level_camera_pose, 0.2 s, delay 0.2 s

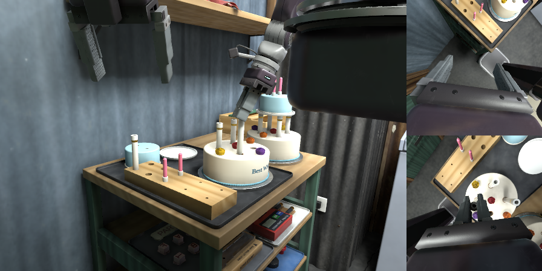R 100 126 716, -42 90 -10, -23 1 97, 17. L -104 11 410, 6 91 42, 99 0 -14, 94. Base. Camera 323, 0 25 97, 100 -2 0
R525531429458590490477501597017 L474503353506591542599500486094 B500500500

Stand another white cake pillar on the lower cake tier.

R525540429458590490477500597011
